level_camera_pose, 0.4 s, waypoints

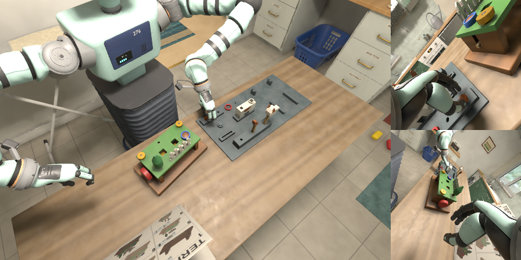R -311 510 172, 0 100 0, 98 0 20, 29, tips 12 18 104, 20 60 105, 5 60 105. L 37 655 492, 0 100 1, -55 -1 83, 20, tips 13 -26 103, 19 -58 105, 5 -58 104. Base. Camera 699, -1 84 54, 100 1 0
R422628293500600500598500520029t500500500i500500500m500500500 L509664373500600501445499583020t500500500i500500500m500500500 B500500500

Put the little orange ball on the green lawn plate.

L509666373500600500444500583030t500506501i500497500m500498501
